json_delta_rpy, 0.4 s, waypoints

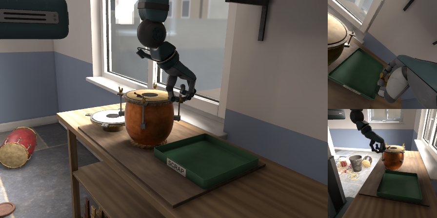R 482 -29 1041, 0 0 -100, 99 -11 0, 2, tips 18 34 106, 18 58 108, 6 45 64. Camera -34 -671 1274, 55 78 -30, 82 -57 4

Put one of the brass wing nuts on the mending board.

{"arm": {"position": {"x": -55.0, "y": -38.7, "z": -81.1}, "rotation": {"roll": 0.0, "pitch": 0.3, "yaw": -6.5}, "grip": 0.00, "thumb": {"thumb_x": 0.7, "thumb_y": 3.0, "thumb_z": -1.5}, "index": {"index_x": 1.0, "index_y": -4.0, "index_z": -2.5}, "middle": {"middle_x": 0.0, "middle_y": 0.1, "middle_z": -0.2}}}
